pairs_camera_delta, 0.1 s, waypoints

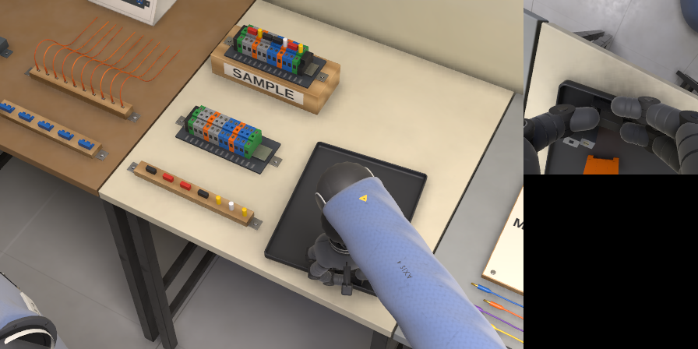R 161 185 1512, 12 44 89, -99 -5 15, 17, tips 0 -24 158, 15 10 159, -15 21 160. Base. Camera 2181, -2 -60 -80

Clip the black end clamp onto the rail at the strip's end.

rotation rx=+0.0 ry=-0.4 rz=-0.7 grip=-17 thumb thumb_x=+0 thumb_y=+9 thumb_z=-4 index index_x=+0 index_y=-6 index_z=-3 middle middle_x=+0 middle_y=-8 middle_z=-3 | base forward=+0 left=+0 turn_left=+0.0
